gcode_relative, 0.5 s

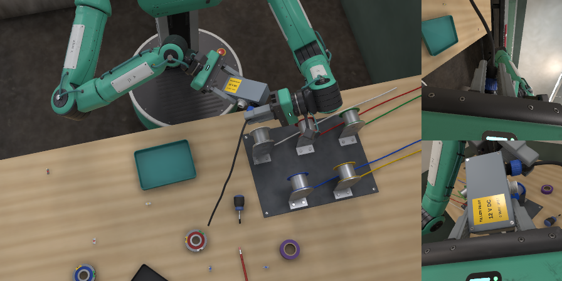R 551 52 339, 59 73 -36, 76 -64 -5, 60. L 651 60 361, -9 -93 -35, -22 -33 92, 18. Base. Camera 1112 -187 1519, -34 10 -93, 25 97 2

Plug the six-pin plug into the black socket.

T1 G91 G1 X0.0 Y0.0 Z0.0 A0.0 B0.0 C0.0 S49.7
T2 G91 G1 X0.0 Y0.0 Z0.0 A0.0 B0.0 C0.0 S0.0
